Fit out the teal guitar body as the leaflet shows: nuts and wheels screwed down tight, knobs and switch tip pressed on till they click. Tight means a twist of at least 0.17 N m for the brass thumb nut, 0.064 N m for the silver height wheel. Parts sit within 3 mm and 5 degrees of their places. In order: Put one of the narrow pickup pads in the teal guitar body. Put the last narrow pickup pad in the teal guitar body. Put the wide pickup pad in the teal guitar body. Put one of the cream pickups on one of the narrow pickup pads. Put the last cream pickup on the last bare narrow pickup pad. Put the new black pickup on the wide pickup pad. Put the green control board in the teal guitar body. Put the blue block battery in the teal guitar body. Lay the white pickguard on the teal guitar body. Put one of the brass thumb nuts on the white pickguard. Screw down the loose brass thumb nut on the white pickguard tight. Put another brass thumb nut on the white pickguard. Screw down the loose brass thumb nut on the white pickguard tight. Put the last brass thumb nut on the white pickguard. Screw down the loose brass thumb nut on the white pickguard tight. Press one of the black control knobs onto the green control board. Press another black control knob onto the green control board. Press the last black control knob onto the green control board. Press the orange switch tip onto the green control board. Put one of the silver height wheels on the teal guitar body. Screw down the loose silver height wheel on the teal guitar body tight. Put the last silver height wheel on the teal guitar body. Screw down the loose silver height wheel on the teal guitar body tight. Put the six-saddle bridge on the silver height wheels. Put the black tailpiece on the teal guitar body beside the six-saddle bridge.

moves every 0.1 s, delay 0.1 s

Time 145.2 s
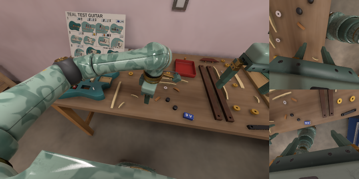C553 R579562300500600499599500484110e630522252 L516601317500600500465500406050e444559314 E510552

B499493500
B498484500
B498474499
B497466499
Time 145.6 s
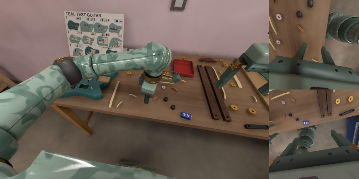C553 R579562300500600499599500484110e630522252 L516601317500600500465500406050e444559315 E510552

B496460499
B496455499
L500499499 B495452499
B495452499
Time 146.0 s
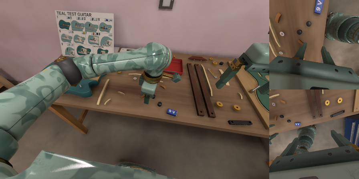C553 R579562300500600499599500484110e628522252 L516601317500600500465500406050e442559315 E510552

B496454498
B496457499
B496463499
B497470499
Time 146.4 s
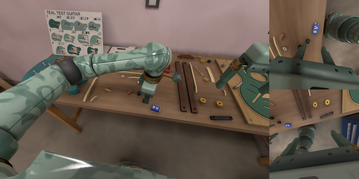C553 R579563300500600499599500484110e628522252 L516601317500600500465500406050e442559315 E510552

B498479499
B499489500
hold
hold
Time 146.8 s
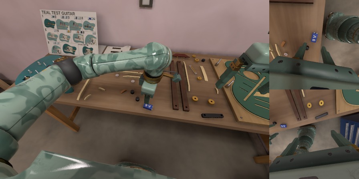C552 R579563300499600499599501484110e630522252 L516601317500600500465500406050e444559315 E510552

hold
hold
hold
hold
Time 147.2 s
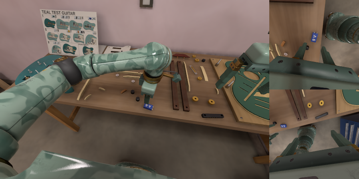C553 R579563300500600499599500484110e630522252 L516601317500600500465500406050e444559315 E510552

L500502500500500500488
L502512499
L504523498
L505533499500501500500
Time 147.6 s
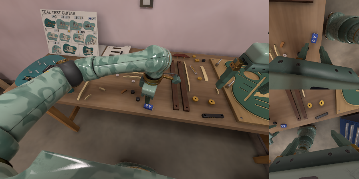C553 R579562300500600499599500484110e630522252 L517605317500600500465500406038e445561314 E510552

L505538499
L503533499
L501525499e501521489
L500514499
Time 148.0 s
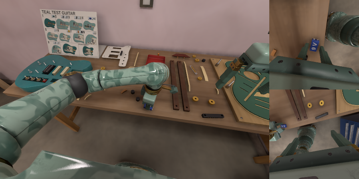C553 R579562300500600499599500484110e630522252 L518618317500600499465499406038e446571310 E510552

hold
hold
hold
L500500500500500500462
hold
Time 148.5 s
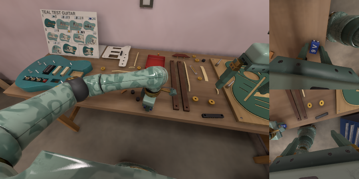C553 R579563300500600499599500484110e630522252 L519622317500600500465500406038e447574308 E510552

hold
hold
L500492499
L500478499
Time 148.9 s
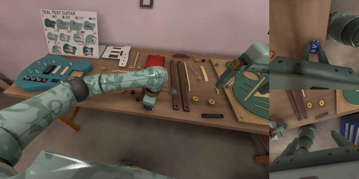C553 R579563300500600499599500484110e630522252 L519622317500600500465500406025e447574308 E510552

L494463501
L485452504500499500500
L471454508
L455467512500498500500e459477507
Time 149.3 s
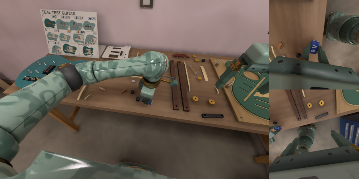C553 R579563300500600499599500484110e630522252 L514605318501600501465501406025e443564313 E510552

L445482515499497501500e449490499
L440493517499497501500
L438498517
L439500516500498501500
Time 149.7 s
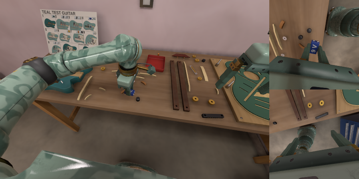C553 R579563300500600499599500484110e631522252 L494599323501600500468501405025e423558313 E510552

L439500516500497501500e451501480
L439500517500497500500e454503476
L439500517500497500500
L438500517500497501500
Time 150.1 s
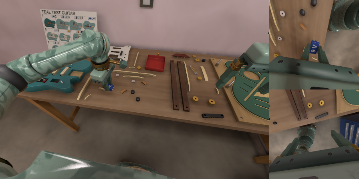C553 R579562300500600499599500484110e630522252 L465599331501600500472501404025e402558304 E510552

L439500517500497501500
L440499517500497501500
L439499517500497501500
L440500516500497500500
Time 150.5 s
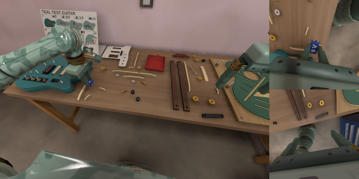C553 R579562300500600499599500484110e631522252 L442599338500600500476500403025e386556292 E510552

L440499516500497500500
L439499517501497500500
L439499517501497501500e489498486
L440499517501497501500
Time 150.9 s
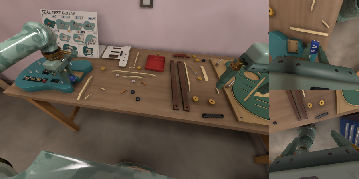C553 R579562300500600499599500484110e631522252 L413599346501600500480500402025e378553283 E510552

L441501517500497501500
L442503516
L452508513501498501500
L469513509
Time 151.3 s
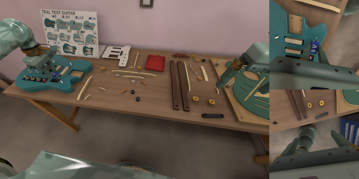C553 R579562300500600499599500484110e631522252 L391599352501600500483500401025e376552281 E510552

L485513505
hold
hold
hold
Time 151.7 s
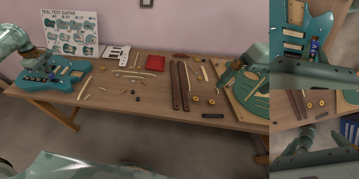C553 R579562300500600499599500484110e631522252 L382604354500600501485501401025e377554281 E510552

hold
hold
hold
L501500500
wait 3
L500500500
L500502500
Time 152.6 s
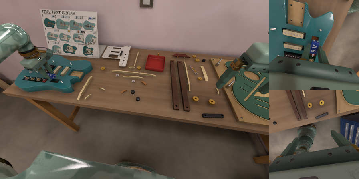C553 R579562300500600499599500484110e631522252 L382604354500600501485501401025e377554281 E510552

L500504499
L500505499
L500504500
L500504500499499499500
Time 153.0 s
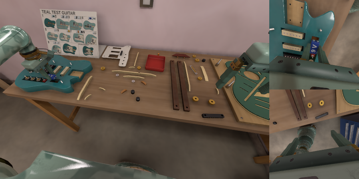C553 R579562300500600499599500484110e631522252 L382606354500600501485501401025e377555281 E510552

L500505499
L500505499
L499505500
L499505500
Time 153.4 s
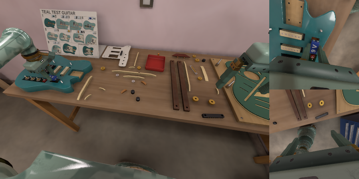C553 R579562300500600499599500484110e631522252 L382608354501600500485500401025e378555282 E510552

L500505500
L500504499
L500504499
L500505500
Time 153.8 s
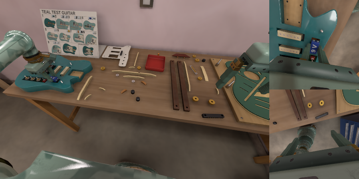C553 R579562300500600499599500484110e631522252 L382610354501600500486500401025e378556282 E510552

L500505500
L500505500
L500504499
hold
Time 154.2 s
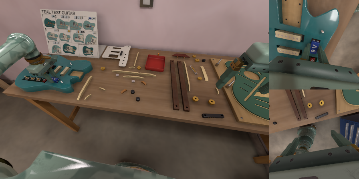C553 R579562300500600499599500484110e630522252 L382613354501600500486500401025e378557282 E510552

hold
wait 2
L500499500500500500514
L500499500500500500507
hold
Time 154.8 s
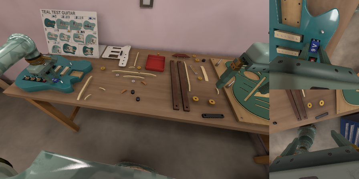C553 R579562300500600499599500484110e631522252 L382613354501600500486500401038e378557282 E510552

hold
L500498500
L501488500
L504478501500498500500
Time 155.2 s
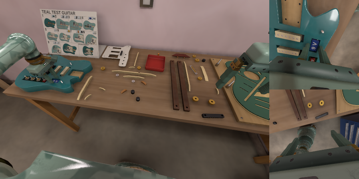C553 R579562300500600499599500484110e631522252 L382612354501600500486500401032e378557282 E510552

L509476505500489500500
L514482508500478500500
L517488510500472500500
L517493510500471500500
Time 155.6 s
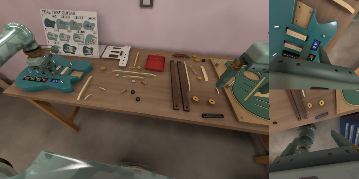C553 R579562300500600499599500484110e630522252 L387604357501600500507500400032e379555284 E510552

L517495510500471500500
L517496510500471500500
L516497510500471500500
L516499509500471500500
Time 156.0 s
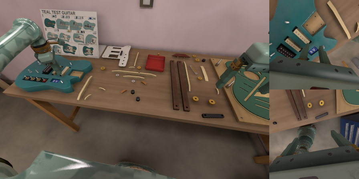C553 R579562300500600499599500484110e631522252 L394602362500600500549500413032e383554289 E510552

L516499509500470500500
L516499509500470500500
L517499510500471500500
L517499510501471500500
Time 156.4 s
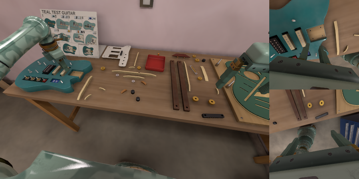C553 R579562300500600499599500484110e631522252 L400602365500600500578500438032e387553294 E510552

L518500510501472500500
L518500511500473500500
L515499509500480500500
L512499507500488500500
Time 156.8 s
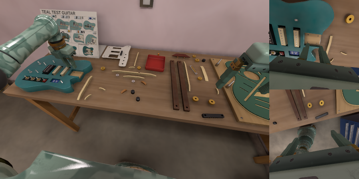C553 R579562300500600499599500484110e631522252 L408602371500600500598500479032e393553299 E510552

L507499504500495500500
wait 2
L500500499
hold
B501499500
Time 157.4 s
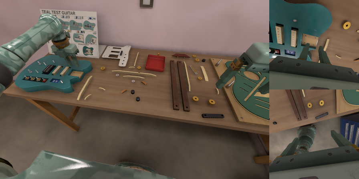C553 R579562300500600499599500484110e631522252 L411601372500600500599500486032e396552301 E510552

B503497500
B505496500
B508495500
B510493500
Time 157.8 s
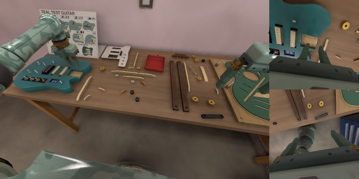C553 R579562300500600499599500484110e631522252 L411601372500600500599500486032e395552301 E510552

B512491500
B514490500
B516489501
B518487501
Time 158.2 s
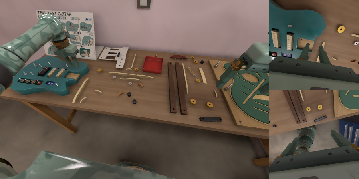C553 R579562300500600499599500484110e631522252 L411601372500600500599500486032e396552302 E510552

B520486500
B521485500
B523484501
B524483501
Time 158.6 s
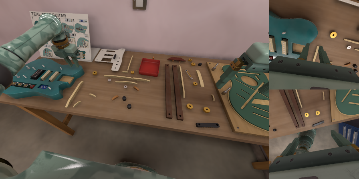C553 R579562300500600499599500484110e632522253 L411601372500600500599500486032e396552302 E510552

B525482500
B526481500
B526481501
B527480501
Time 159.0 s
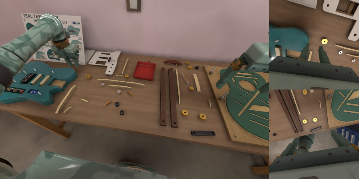C553 R579562300500600499599500484110e630522252 L411601372500600500599500486032e395552301 E510552

B527480500
B527481500
B528481501
B528480501
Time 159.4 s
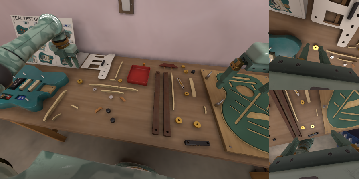C553 R579562300500600499599500484110e632522253 L411602372500600500599500486032e396552302 E510552

B526481500
B526481500
B526482501
B525483501
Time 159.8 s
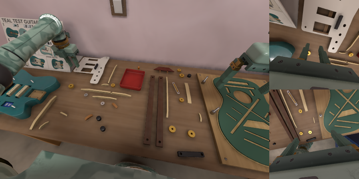C553 R579562300500600499599500484110e630522252 L411601372500600500599500486032e395552301 E510552

B523484500
B521484500
B520485501
B518487501
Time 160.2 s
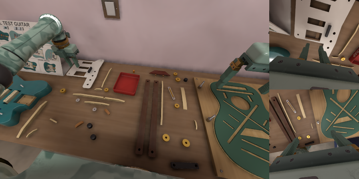C553 R579562300500600499599500484110e631522252 L411602372500600500599500486032e396552301 E510552

B517488500
B515489500
B513491500
B511493500
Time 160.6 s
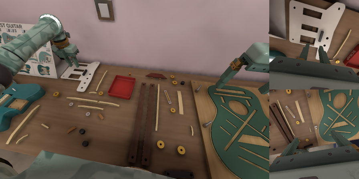C553 R579562300500600499599500484110e631522251 L411602372500600500599500486032e395552301 E510552

B508494500
B506495500
B504497500
hold
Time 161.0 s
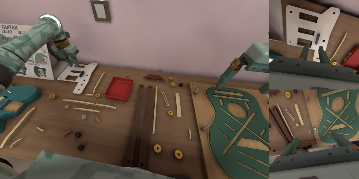C553 R579562300500600499599500484110e631522252 L411602372500600500599500486032e395552301 E510552

hold
hold
hold
hold
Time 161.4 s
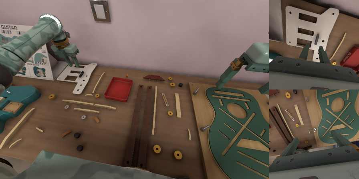C553 R579562300500600499599500484110e631522252 L411602372500600500599500486032e396552301 E510552

L505509500500500500490
L508520501
L507530501
L504534501
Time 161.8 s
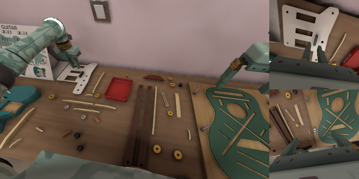C553 R579562300500600499599500484110e631522252 L412604372500600500599500486022e397554302 E510552

L502531500
L501522499
L500511499
hold
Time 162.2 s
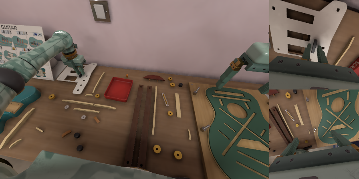C553 R579562300500600499599500484110e631522252 L414618372500600499599500486022e399560302 E510552

L500500500
hold
L500499500500501500478
hold
hold
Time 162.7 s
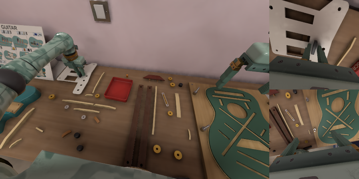C553 R579562300500600499599500484110e630522252 L414620373500600500599500485021e399560302 E510552

hold
L500497499
L500486499
L501473497500501500500
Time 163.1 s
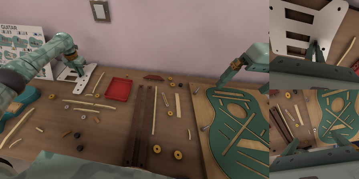C553 R579562300500600499599500484110e631522252 L414619372500600500599500485011e399560301 E510552

L505462488500508500500
L509458477500516500500
L513468466500523500500
L517481459499528500500
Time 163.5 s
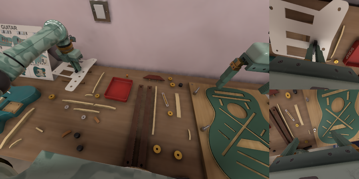C553 R579562300500600499599500484110e630522252 L417603366500600501595501470011e393555299 E510552

L518492457499531500500
L518497457499532500500
L517500458498531500500
L517500459498531500500
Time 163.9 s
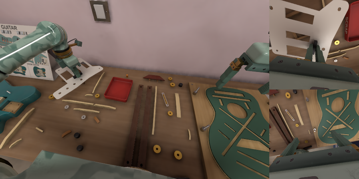C553 R579562300500600499599500484110e631522252 L424600349500600501573501431011e383554290 E510552

L517500459499531500500
L517500460499531500500
L517500459499531500500
L518500457499531500500
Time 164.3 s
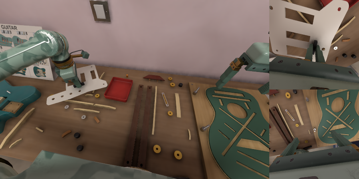C553 R579562300500600499599500484110e631522252 L432600332500600501534501406011e378553284 E510552

L519500455499530500500
L519500455499529500500
L515500463499522500500
L511500473499513500500
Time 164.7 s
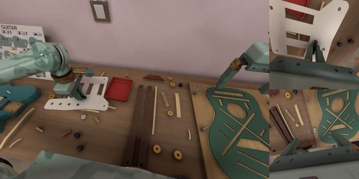C553 R579562300500600499599500484110e631522252 L439600316500600501497501400011e376553280 E510552

L506500485499506499500
hold
L500499499500501500500
hold
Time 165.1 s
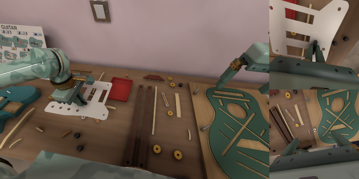C553 R579562300500600499599500484110e631522252 L442600309500600500484500401011e375553279 E510552

hold
hold
B498502500
B494507500
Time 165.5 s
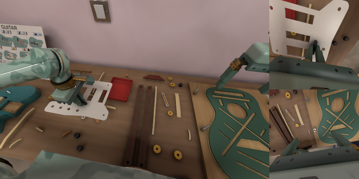C553 R579562300500600499599500484110e630522252 L442600308500600500484500401011e376553279 E510552

B490512500
B486516500
B482520500
B479524500
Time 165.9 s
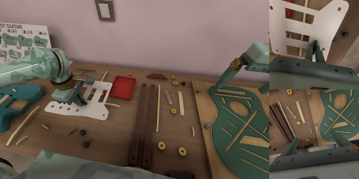C553 R579562300500600499599500484110e632522252 L442600308500600500484500401011e377553280 E510552

B476528500
B473531500
B470535501
B468537501
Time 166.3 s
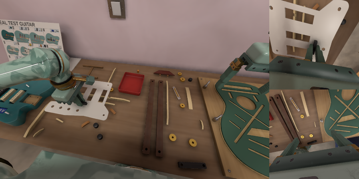C553 R579562300500600499599500484110e632522253 L442600308500600500484500401011e377553281 E510552

B467538500
B466539500
B466539500
B466539500
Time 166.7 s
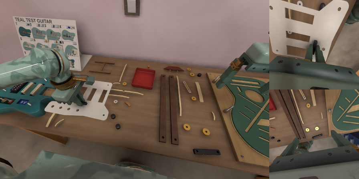C553 R579562300500600499599500484110e633522253 L442600308500600500484500401011e378553281 E510552

B467539500
B468537501
B469535501
B472532500
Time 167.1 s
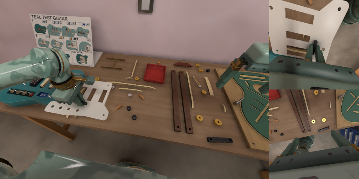C553 R579562300500600499599500484110e633522253 L442600308500600500484500401011e378553281 E510552

B475529500
B478526500
B481521500
B485517500
